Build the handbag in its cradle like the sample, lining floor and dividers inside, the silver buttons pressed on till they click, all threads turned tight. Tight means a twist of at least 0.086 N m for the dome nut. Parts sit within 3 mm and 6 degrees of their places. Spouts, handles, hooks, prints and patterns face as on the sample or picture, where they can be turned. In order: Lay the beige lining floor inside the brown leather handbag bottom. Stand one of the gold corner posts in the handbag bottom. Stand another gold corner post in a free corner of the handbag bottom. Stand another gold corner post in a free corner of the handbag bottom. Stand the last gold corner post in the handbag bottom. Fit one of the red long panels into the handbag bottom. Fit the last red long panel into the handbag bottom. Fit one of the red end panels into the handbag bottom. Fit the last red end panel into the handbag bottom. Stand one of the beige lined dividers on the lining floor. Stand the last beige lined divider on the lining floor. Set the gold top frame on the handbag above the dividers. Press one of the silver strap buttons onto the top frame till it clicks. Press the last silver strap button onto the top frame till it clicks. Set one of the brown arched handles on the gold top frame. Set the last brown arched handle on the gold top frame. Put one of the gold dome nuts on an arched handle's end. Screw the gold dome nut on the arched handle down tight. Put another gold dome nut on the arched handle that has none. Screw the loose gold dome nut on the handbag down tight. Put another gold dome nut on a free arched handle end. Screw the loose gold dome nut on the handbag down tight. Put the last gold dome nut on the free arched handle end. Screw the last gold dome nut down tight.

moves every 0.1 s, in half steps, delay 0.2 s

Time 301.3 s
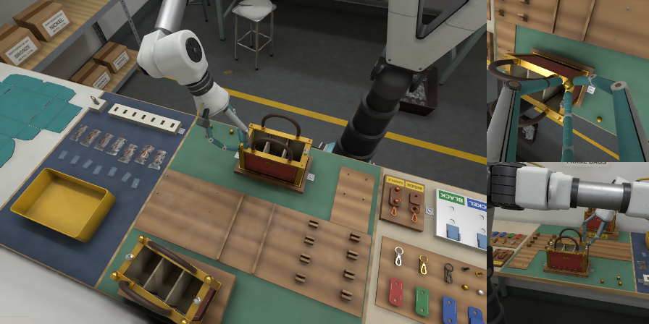C558 R492650358538591486416541536022t500483699i515509699m485509700e472570456

R503498500513530495500
R504498501540600485500t500501500i499499500m502499499e500494503
R503498500554630479500t500505498i494497498m506496497
R503496500560642479500t500508497i491495496m509494496
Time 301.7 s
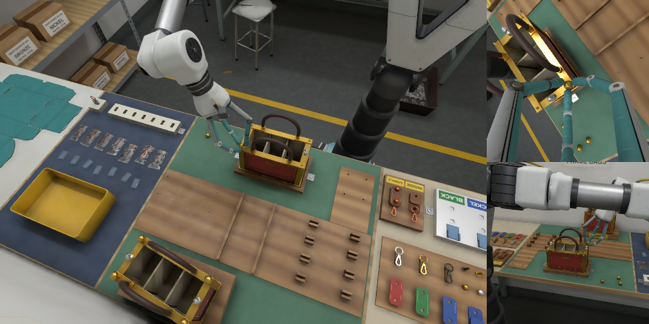C558 R492650358538591486409540508015t500486700i512507699m489507700e472571456

R501496501560644479500m508495497
R501496501560644479500t500508498i491496497m509495497
R501498501560644479500
R501498501561646477500m509494496
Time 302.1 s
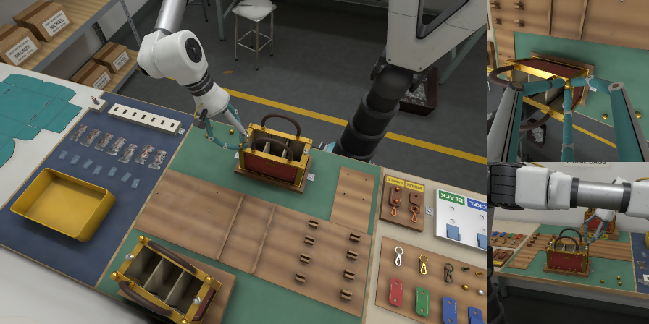C558 R492650358538591486448534579012t500487699i511506698m490506699e472570456

R501500501561646477500m509493496
R501500501561646477500e499492499
R503500503561644477500
R503498503561644477500
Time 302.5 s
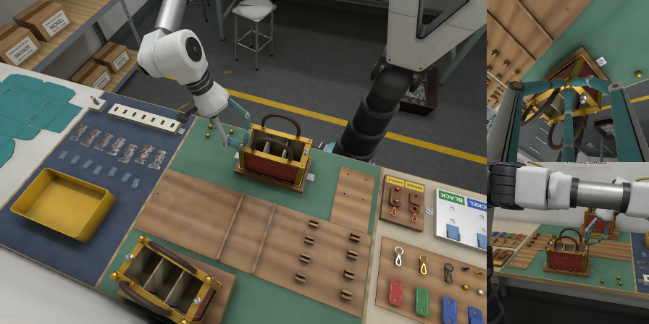C558 R492649358538591486525505597011t500488699i511506698m491507699e472570456

R503498503561646477500i492498498m508491496
R503498503561646477500
R501498501561646477500
R503498500561644477500m507489496
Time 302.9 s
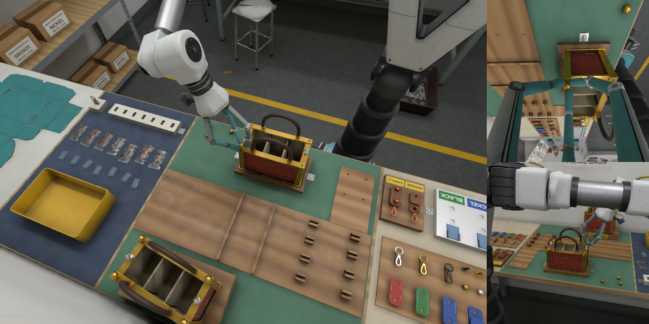C558 R492650358538591486584472546011t500488699i510505699m490508699e472569457

R503498500561644477500
R504500501561644477500
R504500501561646477500
R503500503561646477500
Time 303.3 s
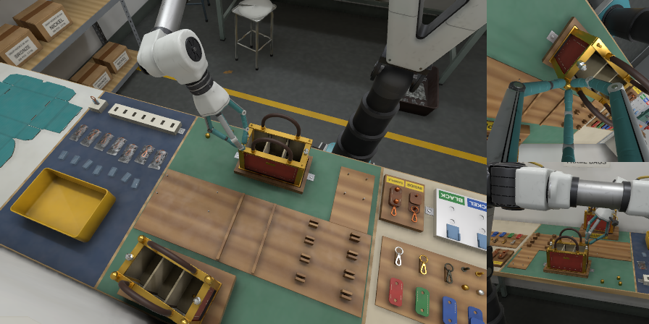C558 R492649358538591486587459473011t500489699i509507699m490507699e471569456

R503500503558638478500
R503502503543600483500
R503502503525558490500
hold
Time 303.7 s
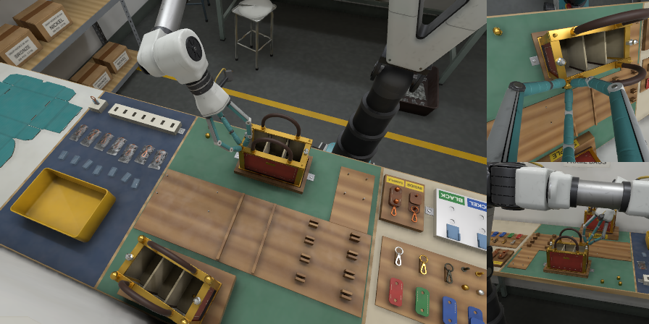C558 R492649358538591485524475406010t500489699i510506699m491507698e471569457

hold
Ri492498497m505489497
hold
R503498500500500500500
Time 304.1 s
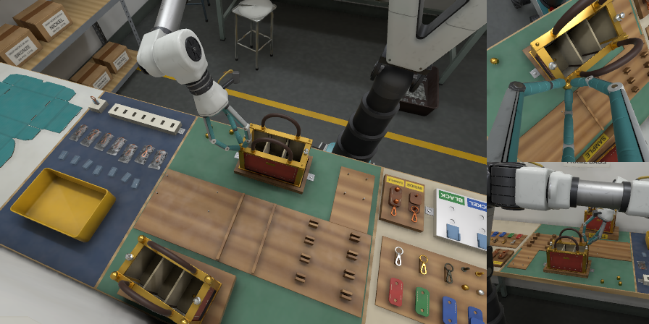C558 R492649358538591485507481402010t500489699i510506699m491507698e472569457

hold
hold
hold
hold
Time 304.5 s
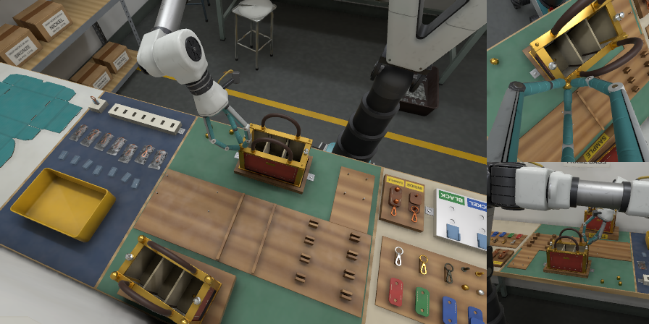C558 R492649358538591485507481402010t500488699i510506699m490505698e471569456

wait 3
R503500503482454508500t500505498i495498498m505494498
R503502503462410514500t500501500i498500500m501498500
R503502503447374519500t500499500i501500500m499500500
R504502501443360521500t500498500i502500500m499501500
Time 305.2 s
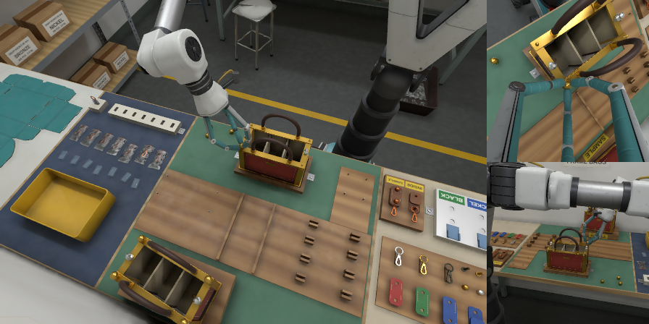C558 R492649358538591485511480403011t500488699i510507699m490505698e471569456

R504500501442356522500t500498500i502499500m499502500
R504498501440354524500t500497500i502500500m499502500
R504496501439354523500
R504496501439354523500i501500500m500501499
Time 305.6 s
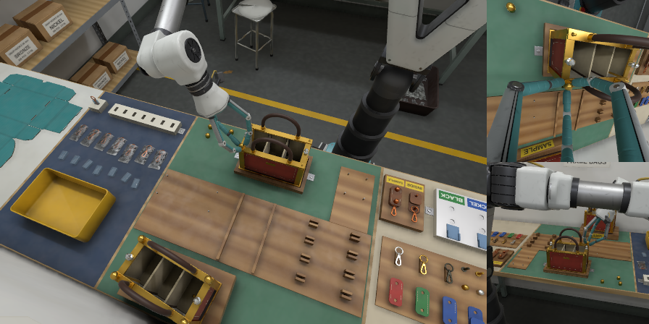C558 R492650358539591486572461443016t500486699i512508699m487506699e471570456

R503498500439356523500
R503498500439356523500e500496503
R503498500439356523500t500499500m500500501
R503496500439354523500i501500500m500501501
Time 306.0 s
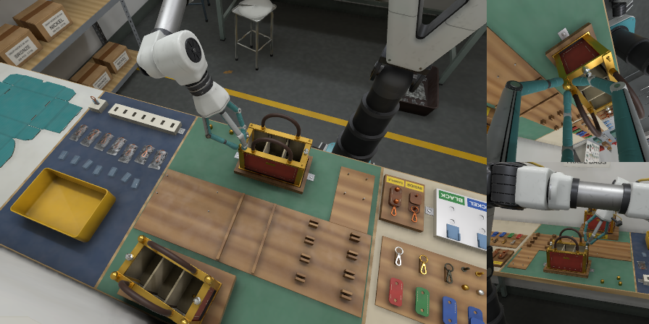C558 R492650358538591486588468536019t500484699i513508699m486507698e472571456

R503498500439354523500m499501501
R504498501439354523500
R504498501439354523500
R504498501439354523500
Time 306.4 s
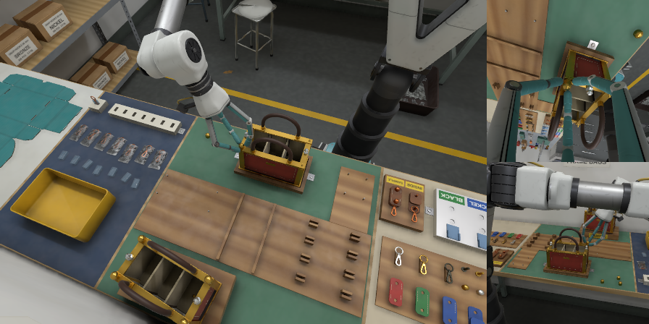C558 R492650358538591486544495590020t500483699i514508699m486508699e471570456

R501498501439356523500
R503498500439356523500i501501500
R501498501439356523500
R504496501439354523500e500496503
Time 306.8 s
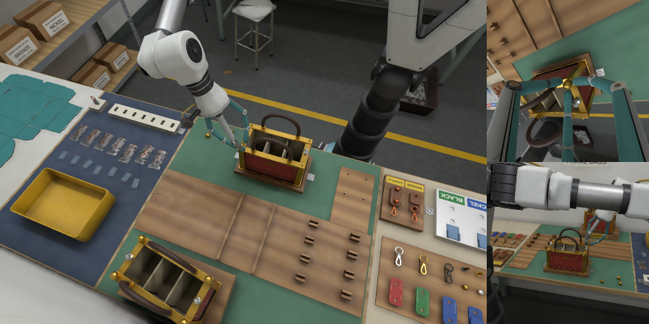C558 R492650358538591486456531584021t500483699i514508699m486508699e472571456

R504498501439354523500
R503496500446368521500t500502500i498499500m502499500
R503498500476444508500t500504500i496498500m504498500
R503498500513530495500t500504500i496498500
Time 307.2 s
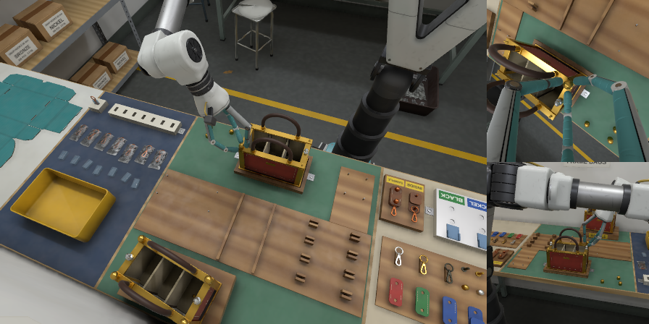C558 R492650358538591486409540515021t500483699i515509699m486508699e472571457

R504498501542600484500t500501500i499499500
R503498500556630481500t500505498i494496497m506497497
R501498501560640479500t500508497i490494496m509494496
R501498501560644479500i491496497m508495497
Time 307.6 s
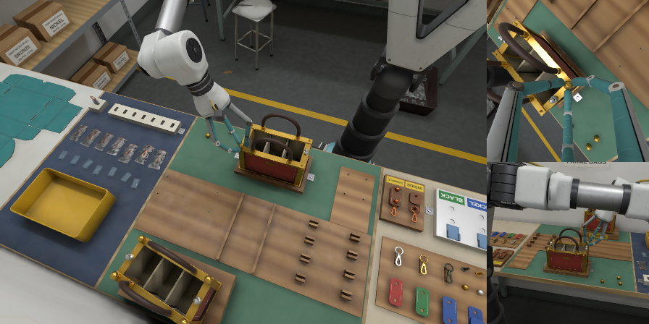C558 R492650358538591486410540517015t500486699i512507699m489507699e472571457

R501496501560646479500i490497497
R501498501560646479500i492498498m507495498
R501498501561646477500i491498498m508494497e499492499
R501498501561644477500
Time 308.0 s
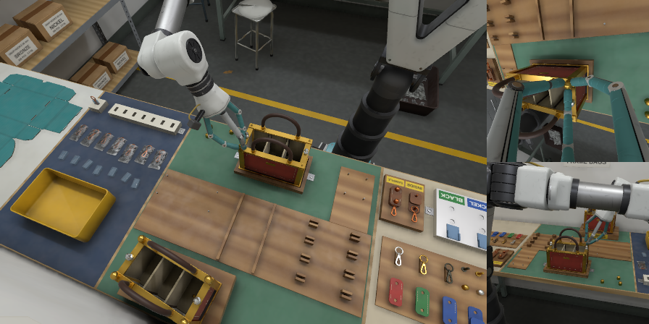C558 R492650358538591486466528590012t500487699i511505698m490506699e472571457

R501500501561644477500i491497497m509494496
R503500503561644477500
R503500503561646477500
R503500503561646477500
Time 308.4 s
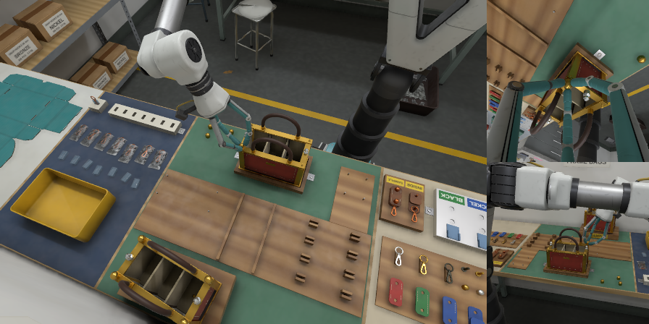C558 R492650358538591486534500594011t500488698i510506699m490505699e471570456

R503500503561646477500
R503498503561644477500
R501498501561644477500
R503498500561644477500t500505499i492498498m508490496
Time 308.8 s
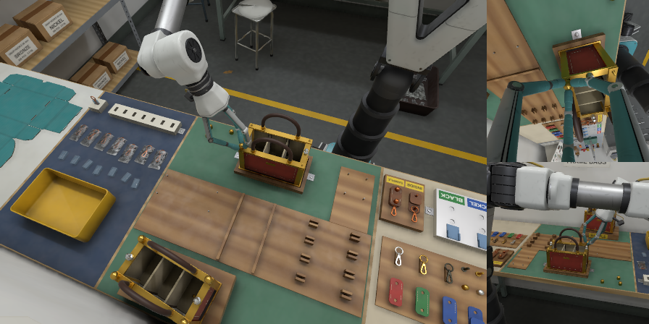C558 R492650358538591486588469536011t500488698i510506698m490507699e472570457

R503498500561646477500
R503498500561646477500
R501500501561646477500e499492499
R501500501558638478500i492499497m506489496
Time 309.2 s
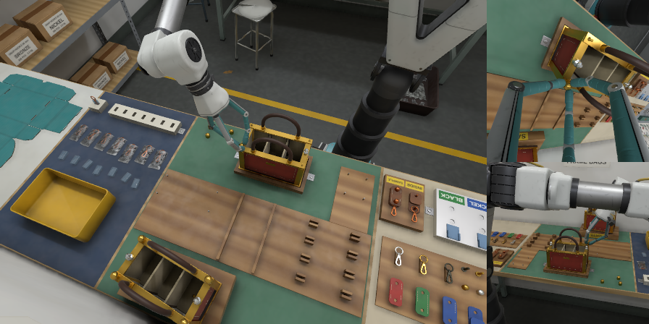C558 R492650358538591486573461444011t500488698i510506699m491508699e472570457

R501500501543600485500
R503500503525558490500
R503500503
hold
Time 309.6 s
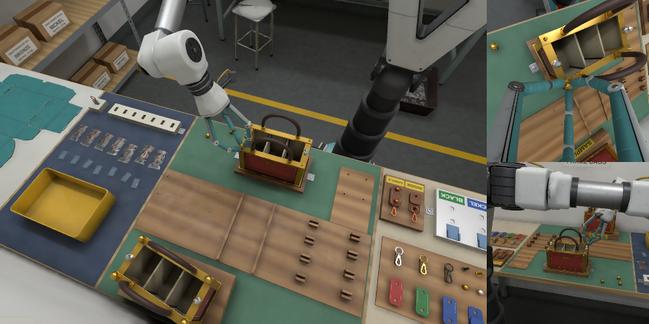C558 R492650358538591485518477404011t500488699i510506699m491507698e471569456

hold
hold
R503498500t500506498m505489497
hold
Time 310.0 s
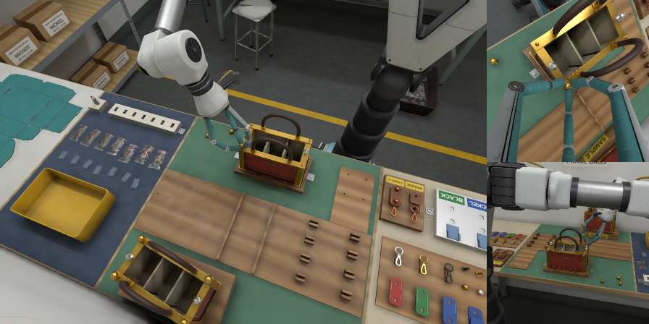C558 R492650358538591485508481402011t500488699i509508699m491507698e471569456

hold
R503498503t500507498i494496498
R503498503493482505500t500504499i497498499m503494499
R503500503475442510500t500501500i499500500m501499500
R503500503458400516500t500499500i501500500m499500500
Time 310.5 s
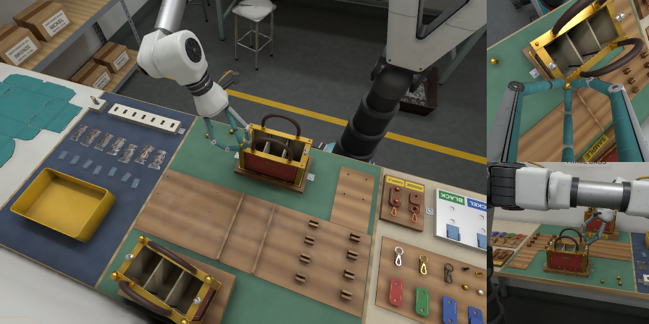C558 R492650358538591486508481402011t500488699i509508699m491506698e471569456

R503500503447372519500t500498500i502500500m499501500
R503500503442360522500t500498500i502500500m499501500
R504498501440356524500t500498500
R504498501439356523500
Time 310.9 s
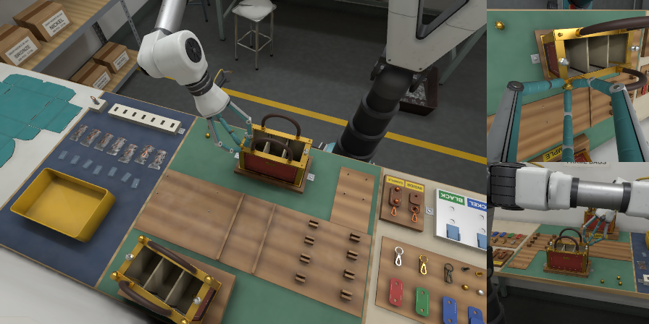C558 R492650358538591486556465425016t500486699i511510699m488507699e471570456

R503496500439356523500m501500499
R503498500439356523500
R503496500439354523500m502500499
R503498500440354524500e499494499
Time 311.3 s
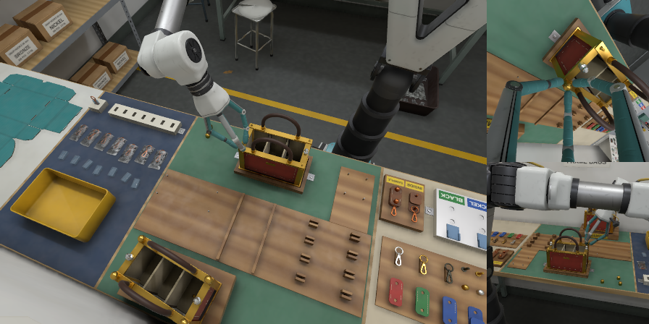C558 R492650358539591486592461501018t500485699i511510699m487508698e472570457

R503496500440354524500
R503496500439356523500
R504498501439356523500
R504498501439356523500m500499500
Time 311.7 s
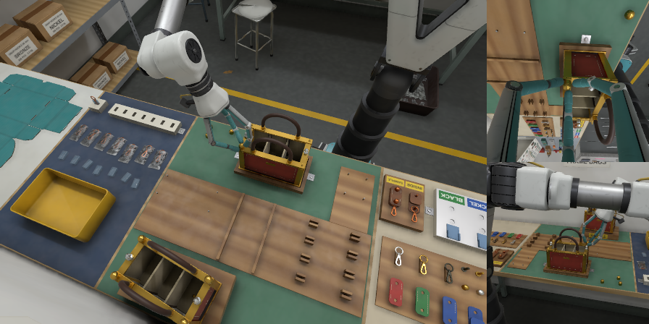C558 R492650358538591486555489583017t500485699i511510699m488508698e471570456

R503498500439356523500t500499500i502500500m498500501
R503496500439354523500
R503498500439354523500i502499500
R501498501439354523500t500499500i502499500m499501500
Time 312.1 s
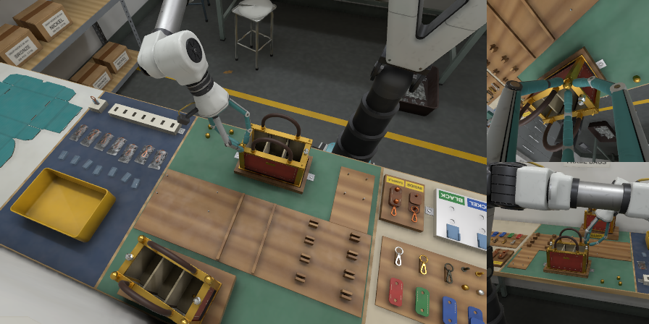C558 R492650358538591486479523595019t500484699i513510699m487508699e472571456

R503498503439356523500m498501500
R503496500439356523500m499500501
R504496501439356523500m499500501
R503498500454388518500t500503500i497498500m502498500
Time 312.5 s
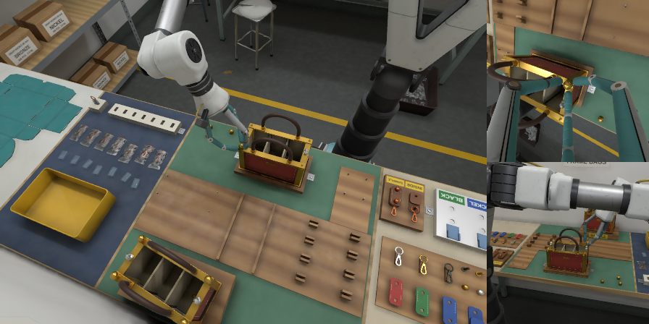C558 R492650358538591486418541540021t500483699i515509699m485509699e472571457

R504498501487468505500t500504500m504497500
R503498500524552492500i497498500m504498500e499494499
R503496500547612484500i498499499m503499499
R503496500557636479500t500503499i495497498m504498498
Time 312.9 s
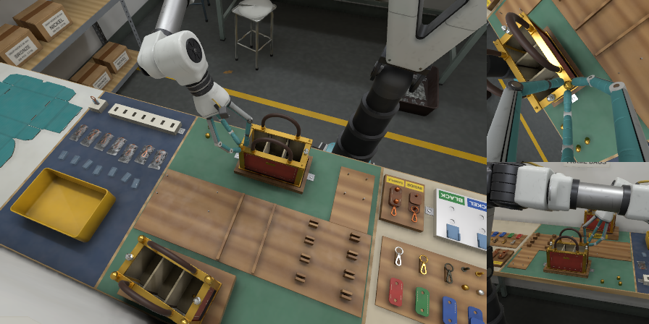C558 R492650358538591486408538498016t500486699i512507699m488507699e472572457

R503498500560642479500t500504499i494497498m505497498
R503498503560644479500t500505498i494497498m505496498
R503498503560644479500t500505498i493498498m505495498
R503498503560646479500i494499499m504495498
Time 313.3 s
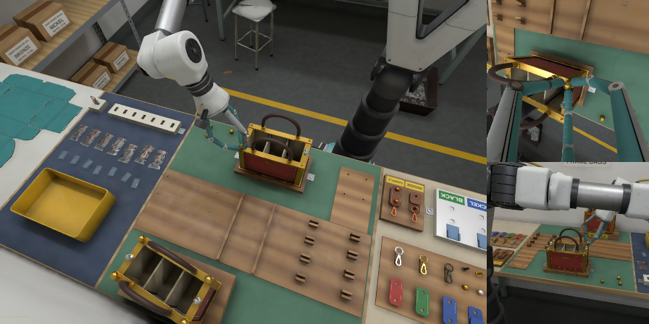C558 R492650358538591486444535576012t500487699i511505698m490507699e471571456

R501498501561646477500t500504499i495500499
R501498501561646477500
R503500500561646477500t500505499i494499498m506496498
R503500500561644477500t500506498i493497497m507495497e499494499
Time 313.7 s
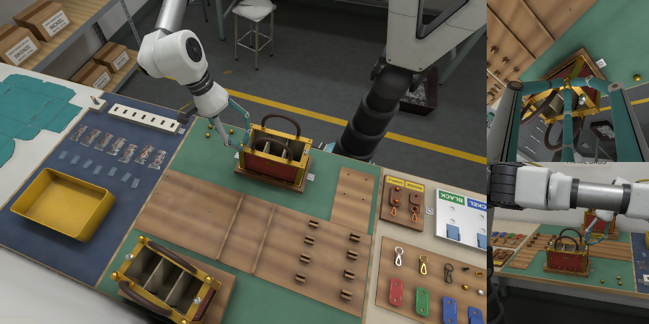C558 R492650358538591486511511599012t500487698i510506699m490506699e472571457

R504498501561644477500m508493497
R503498500561644477500
R504498501561646477500m507491496
R501498501561646477500
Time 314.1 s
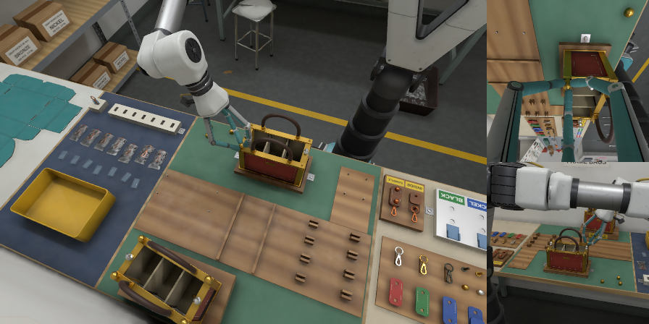C558 R492650358539591486582473550011t500488698i510506698m490507699e472570456

R501498501561646477500
R501500501561644477500
R501500501561644477500
R501500501561644477500
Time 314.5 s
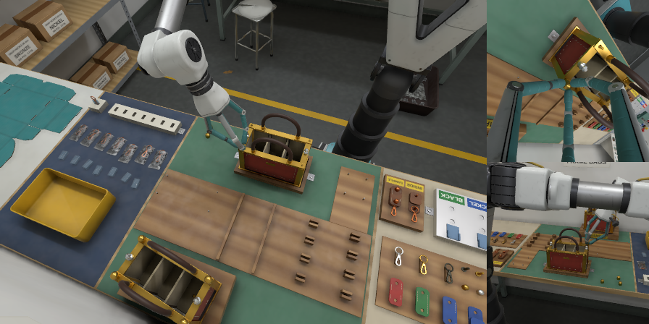C558 R492650358538591485585459467011t500488698i510506698m490507698e472570457

R503500503561646477500i493498498m505491497
R503500503556630481500
R503500503538588486500
R503502503521546492500m503490498
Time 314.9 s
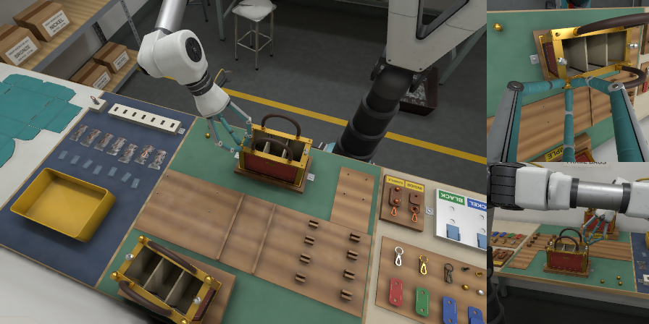C558 R492649358538591485537470412010t500488698i510506698m492507698e472570457

R503502503
R503502503503504500500
hold
R503498500500500500500
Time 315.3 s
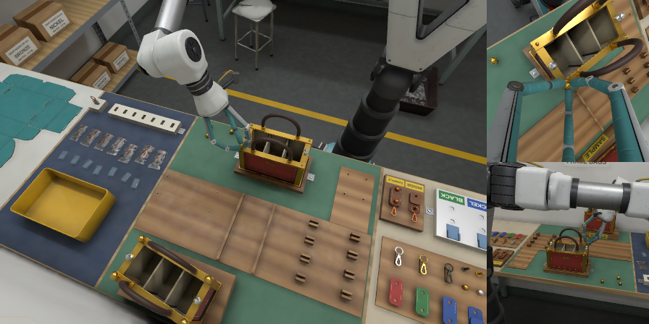C558 R492649358538591485508481402010t500488698i510506698m492507697e472570457

hold
hold
hold
R503498500500500500500
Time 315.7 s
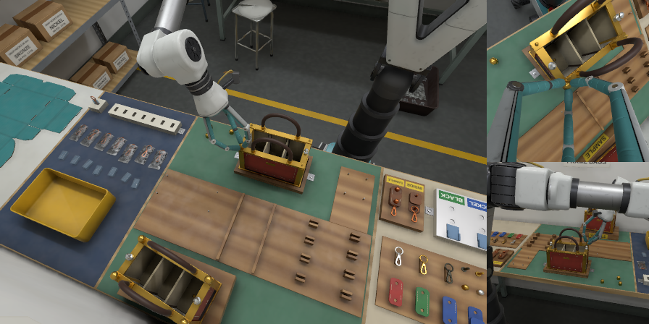C558 R492649358538591485507481402010t500488698i510506698m492506697e472570457

hold
Rt500505499i495500499m501493500
hold
hold
R503502503493478505500t500503499i498499499m502497499
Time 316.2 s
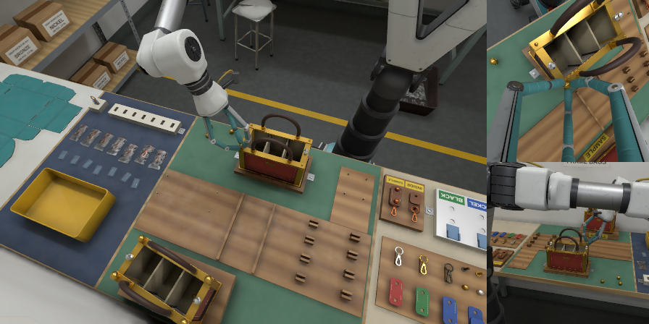C558 R492649358539591485507481402010t500487698i508506698m491506698e472570457

R504504504482456508500t500500499i500499500m502502499
R504504504469426513500t500499500i501499500m502503499
R506502503460402515500t500497500i501499500m501503499
R504500501451384518500i501499500m500502500
